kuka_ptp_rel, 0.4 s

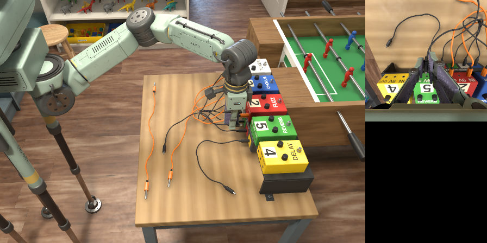R joints -31 112 86 81 -110 -95 -49, 784 -123 157, 4 0 -100, 6 100 0, 11. Torso joints 613. Base. Camera 583 -745 843, 5 68 -73, 100 -8 0

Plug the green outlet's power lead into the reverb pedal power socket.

PTP_REL {A1 3.04, A2 -3.17, A3 3.33, A4 -5.36, A5 2.90, A6 2.10, A7 1.93}
GRIP(0.0)
